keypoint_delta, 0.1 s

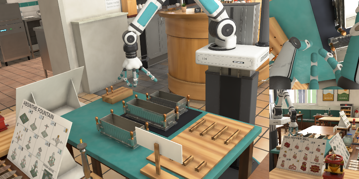R -50 525 1421, 0 100 -1, -43 0 -90, 24, tips 0 -20 147, 112 -36 130, 11 16 146, -12 16 147, -110 -36 132. Base. Camera 1497, -3 37 93, 100 9 0

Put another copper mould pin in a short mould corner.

R452505544507499503493500501t500500500i500500500m500500500r500500500l497499497 B500500500
